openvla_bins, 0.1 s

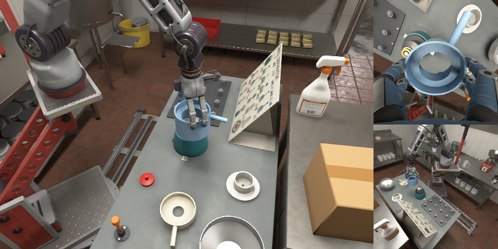R 19 -42 856, 4 71 71, 30 67 -68, 108, tips 19 -62 147, 18 62 147, -18 61 147, -18 -62 147. Base. Camera 1625, -3 -70 -71

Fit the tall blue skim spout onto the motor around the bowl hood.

127 121 129 129 146 147 187 128 128 128 128 128 128 128 128 128 128 128 128 128 128 128
